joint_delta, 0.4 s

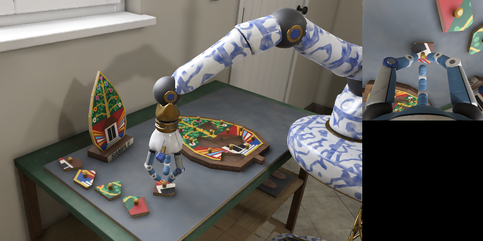R joints -58 58 -5 67 5 55 49, 392 486 67, 0 -1 -100, 100 8 0, 23, tips 0 -19 147, 17 10 147, -17 10 147. Torso joints 509. Base. Camera -149 1094 653, 56 -69 -45, -75 -65 6

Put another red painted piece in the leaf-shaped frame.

R502501501503500494498501t500500500i500500500m500500500 B500500500
